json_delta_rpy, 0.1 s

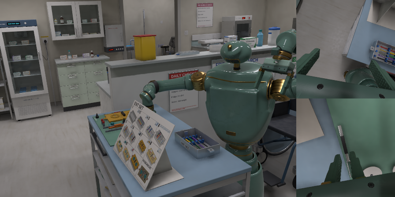R 465 -387 53, 0 0 -100, -51 -86 0, 20. L 477 262 389, 41 -17 -89, -38 -93 1, 110. Base. Camera 1574 505 679, -75 -60 -29, -61 79 -5

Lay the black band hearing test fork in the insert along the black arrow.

{"right": {"position": {"x": -0.4, "y": 0.2, "z": -7.6}}}
